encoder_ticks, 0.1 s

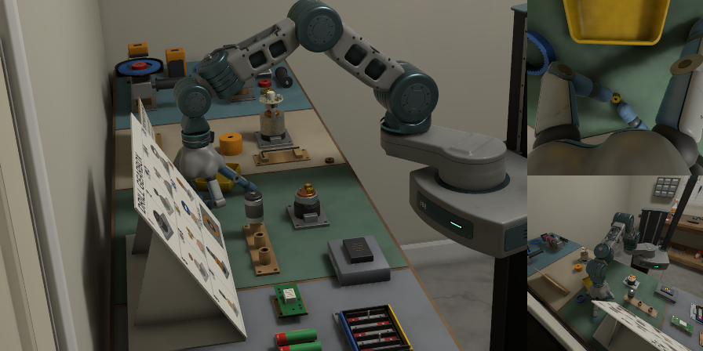R joints 68 -55 42 79 0 59 -109, 574 -258 -7, 0 0 -100, -10 99 0, 18, tips 0 -18 128, 126 0 136, 0 19 127, -127 0 136. Torso joints 589. Base. Camera 1201 1320 838, -40 -82 -41, -88 46 -6
2822,1423,2522,2952,2047,2720,808,18,0,-18,128,126,0,136,0,19,127,-127,0,136,589,0,0,2048

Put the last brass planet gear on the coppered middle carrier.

2824,1422,2526,2956,2045,2713,809,8,0,-14,128,124,0,137,0,14,127,-123,0,138,589,0,0,2048
